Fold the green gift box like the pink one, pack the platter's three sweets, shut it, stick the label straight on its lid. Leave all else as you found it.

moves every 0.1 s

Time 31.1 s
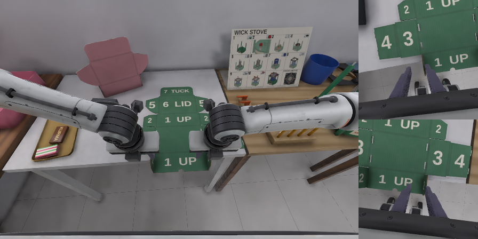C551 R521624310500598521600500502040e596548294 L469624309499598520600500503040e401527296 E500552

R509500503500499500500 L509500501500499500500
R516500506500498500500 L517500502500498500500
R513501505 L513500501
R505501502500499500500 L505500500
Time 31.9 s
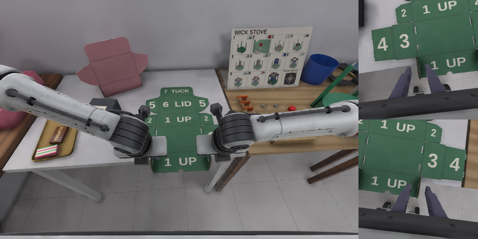C551 R527628312499595532600499505040e601549291 L473628309498595532600501505040e407529299 E500552

R500527499528500502500 L500526499528500501500
R499524500527500502500e490534494 L501524500528501501500
R498520500525500502500 L502520501526501501500e523559499
R498515500523500501460 L502515500523500500460e512560491
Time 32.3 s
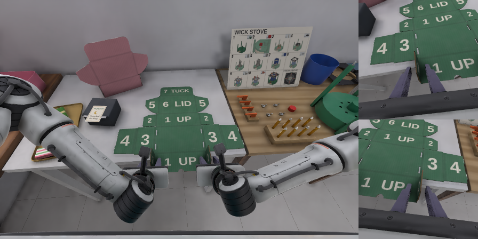C551 R526638311497575566600500504040e597563288 L473638309497575566600500504040e418550301 E500552

R499507500514500501500 L501508499514500500500e506538491
hold
hold
hold
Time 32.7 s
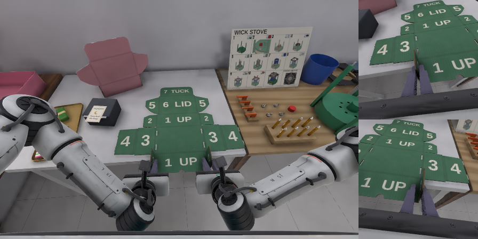C551 R526639311497569572600500504006e595568286 L474639309497569572600500504002e420560299 E500552

hold
hold
hold
R500499502494500499500 L500499501493500499500
R500497503486500499500 L499496503485500499500
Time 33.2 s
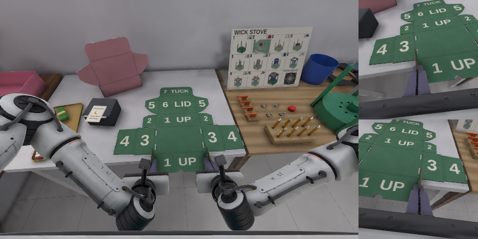C551 R526639312497572569600500504002e596567287 L474639310497572569600500504002e418558299 E500552

R500494505479500499500 L499494504478500499500
R501493506473500498500 L499492505472500499500e474458499
R501492508469500498500e506474506 L498492507468500499500
R501493510467501498500e499481507 L498492509466500499500
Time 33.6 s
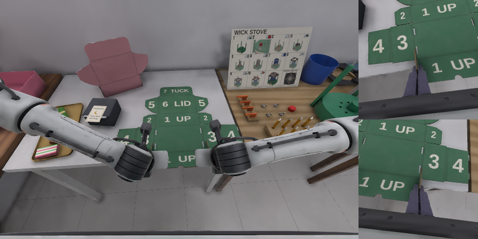C551 R526635314498593537600500505002e600555290 L473635312498593537600500504002e407541299 E500552

R502494511466501498500e488486511 L498493510465500499500
R501495512466500497500e478493515 L498494511465499499500e503498501
R501497512467500497500e470500516 L499496511467499499500e512511505
R501499510470500498500e463505516 L499498510470500499500
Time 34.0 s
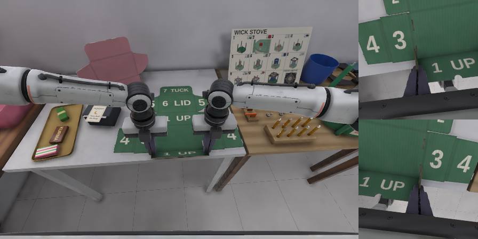C551 R526631319500599486600500505002e592551296 L473632317501599487600500504002e408538299 E500552

R501501509474500498500e459505515 L499499509474500499500
R500503508478500498500e458505512 L499501508478500499500
R501504508481500498500e456508509 L500502507481500500500
R501505507485500499500e458509506 L500503506485500500500
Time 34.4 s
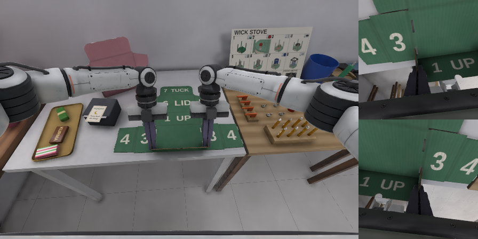C551 R526630323502587451600500504002e573553301 L473631321502587452600500504002e422546303 E500552

R501505505489499499500 L500503504489500500500
R501507505491499499500 L500504504491500500500
R501507504492499499500 L500504504492501500500
R501507502497500499500 L500504502
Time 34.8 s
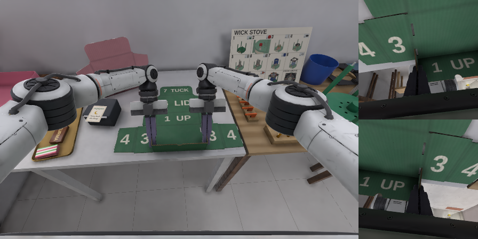C551 R525630325502578437600501504002e553556302 L473631323503578437600500505002e437553303 E500552

R501506498504500499500 L500503498504501501500
R501506496509500500500 L500503497509500501500
R501505495509500500500 L500503496510500500500
R501505495509500500500 L500503496509500500500
